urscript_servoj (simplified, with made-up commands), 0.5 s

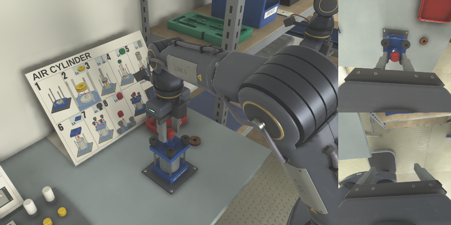R joints -33 -5 -20 110 -21 80 18, 329 -235 207, 0 0 -100, 0 -100 0, 110. L joints -4 27 9 84 -24 75 19, 501 194 158, 0 0 -100, 0 -100 0, 40. Torso joints 424. Base. Camera 141 588 650, 53 -58 -62, -74 -67 -1
right: servoj([-0.5743, -0.0841, -0.3425, 1.9276, -0.3749, 1.3921, 0.3200])
right: rq_move(0)
left: servoj([-0.0653, 0.4746, 0.1555, 1.4582, -0.4268, 1.3100, 0.3377])
left: rq_move(162)
set_torso([0.424])
set_base([0.000, 0.000, 0.0000])

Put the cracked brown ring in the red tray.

left: servoj([-0.1251, 0.4841, 0.1682, 1.3836, -0.4195, 1.3932, 0.3766])
set_base([0.000, 0.000, 0.0001])
